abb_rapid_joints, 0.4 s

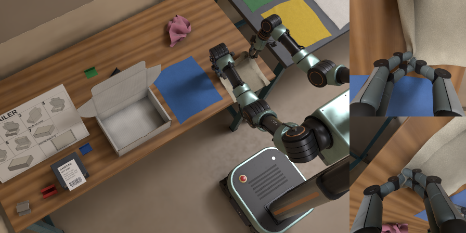R joints 35 -10 60 4 -94 -134, 595 -97 840, 0 21 -98, -77 62 13, 0, tips 0 -12 143, 12 -2 144, -12 -2 146. L joints 36 -11 58 3 -92 6, 596 90 834, 0 -22 -98, -100 1 0, 0, tips 0 10 142, 12 1 145, -12 11 141. Torso joints 761. Base. Camera 19 848 2476, 28 -25 -93, -54 -84 6
T_ROB_R: MoveAbsJ [35.2,-10.4,60.0,3.5,-94.1,-134.1], vmax, fine, tool0;
T_ROB_R: g_MoveTo 0.0;
T_ROB_R: Set_thumb [0.0,-12.5,143.1];
T_ROB_R: Set_index [11.5,-1.8,144.3];
T_ROB_R: Set_middle [-11.5,-1.7,145.9];
T_ROB_L: MoveAbsJ [35.6,-10.9,58.0,3.5,-92.4,6.1], vmax, fine, tool0;
T_ROB_L: g_MoveTo 0.0;
T_ROB_L: Set_thumb [0.0,10.2,142.3];
T_ROB_L: Set_index [11.5,0.8,144.7];
T_ROB_L: Set_middle [-11.5,10.8,140.9];
Set_torso [761.3];
Set_base [0.0,0.0,0.0];

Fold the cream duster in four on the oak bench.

T_ROB_R: MoveAbsJ [35.6,-10.4,59.4,3.4,-93.8,-133.8], vmax, fine, tool0;
T_ROB_R: Set_thumb [0.0,9.2,131.2];
T_ROB_R: Set_index [11.5,-19.2,133.8];
T_ROB_R: Set_middle [-11.5,-21.7,133.4];
T_ROB_L: MoveAbsJ [35.9,-11.1,57.3,2.7,-92.1,6.2], vmax, fine, tool0;
T_ROB_L: Set_thumb [0.0,-9.3,130.9];
T_ROB_L: Set_index [11.5,18.0,134.3];
T_ROB_L: Set_middle [-11.5,21.0,133.7];
